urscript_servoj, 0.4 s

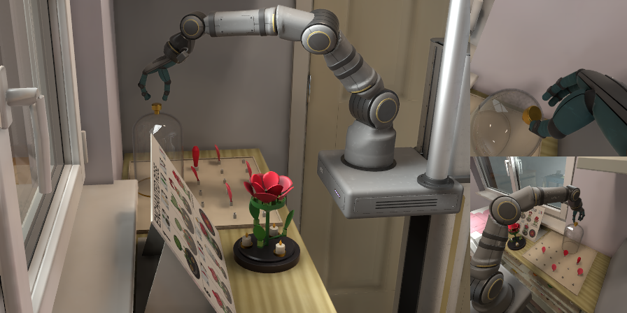R joints -18 35 -42 69 23 48 0, 629 -87 273, 0 0 -100, 94 -34 0, 35, tips 13 16 104, 17 63 106, 3 63 105. Torso joints 587. Base. Camera 625 1455 711, -13 -92 -37, -99 13 1
servoj([-0.3192, 0.6027, -0.7269, 1.1962, 0.3945, 0.8338, -0.0073])
rq_move(143)
set_thumb([0.013, 0.016, 0.104])
set_index([0.017, 0.063, 0.106])
set_middle([0.003, 0.063, 0.105])
set_torso([0.587])
set_base([0.000, 0.000, 0.0000])

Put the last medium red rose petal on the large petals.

servoj([-0.3310, 0.6030, -0.7210, 1.2445, 0.3959, 0.7863, -0.0085])
set_thumb([0.012, 0.016, 0.104])
set_base([0.000, 0.000, -0.0002])
